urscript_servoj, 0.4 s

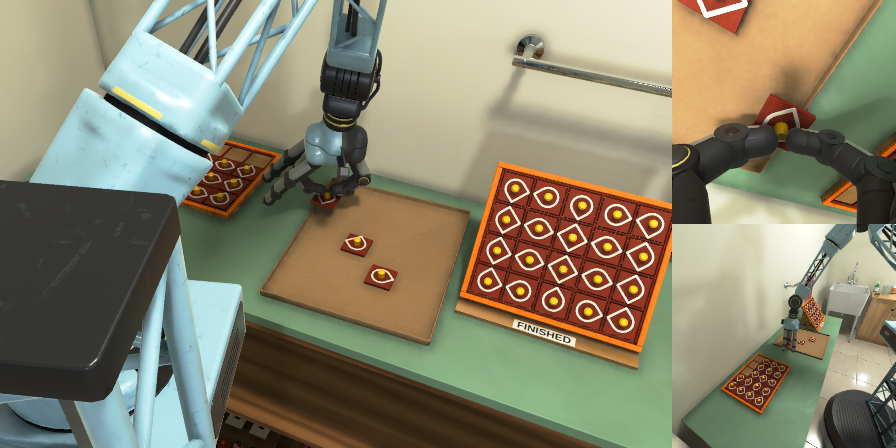R joints 38 46 23 112 -21 21 -103, 665 -170 54, 12 12 -99, -18 98 10, 5, tips 0 -17 158, 30 112 167, 0 11 160, -30 114 165. Torso joints 538. Camera -283 -245 772, 76 4 -64, 9 -100 4
servoj([0.6598, 0.8092, 0.4010, 1.9542, -0.3646, 0.3684, -1.7961])
rq_move(246)
set_thumb([0.000, -0.017, 0.158])
set_index([0.030, 0.112, 0.167])
set_middle([0.000, 0.011, 0.160])
set_ring([-0.030, 0.114, 0.165])
set_torso([0.538])

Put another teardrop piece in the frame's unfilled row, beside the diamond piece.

servoj([0.4834, 0.8288, 0.3954, 1.8487, -0.3424, 0.4392, -1.6762])
rq_move(255)
set_thumb([0.000, -0.016, 0.157])
set_index([0.030, 0.111, 0.167])
set_middle([0.000, 0.008, 0.159])
set_ring([-0.030, 0.112, 0.167])
